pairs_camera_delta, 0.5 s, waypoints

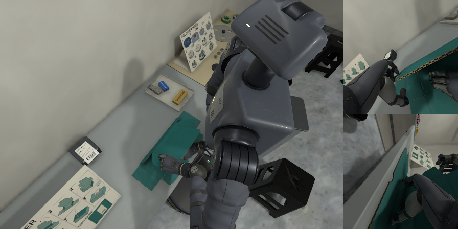R 36 221 1120, -67 -7 74, -61 61 -50, 96, tips 10 -12 122, 21 108 123, 4 106 125, -13 107 122, -28 104 102. L -25 257 957, -28 39 87, 83 55 2, 29, tips 16 -16 107, 16 -77 107, 6 -43 75, -10 -40 66, -21 -39 60. Base. Camera 1077, 6 -52 -85

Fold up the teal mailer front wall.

R: position x=-2 y=+3 z=+9 rotation rx=+0.9 ry=+1.0 rz=-1.2 thumb thumb_x=+9 thumb_y=+4 thumb_z=+2 index index_x=+13 index_y=+4 index_z=-3 middle middle_x=+0 middle_y=-1 middle_z=+1 ring ring_x=+0 ring_y=+0 ring_z=+0 little little_x=+0 little_y=+0 little_z=+0 | L: position x=-55 y=-66 z=-26 rotation rx=-8.8 ry=+13.5 rz=-14.4 grip=+1 thumb thumb_x=+0 thumb_y=+0 thumb_z=+0 index index_x=-1 index_y=+0 index_z=+0 middle middle_x=+0 middle_y=+0 middle_z=-1 ring ring_x=+0 ring_y=-1 ring_z=-1 little little_x=+0 little_y=+0 little_z=+0 | base forward=+0 left=+0 turn_left=+0.0
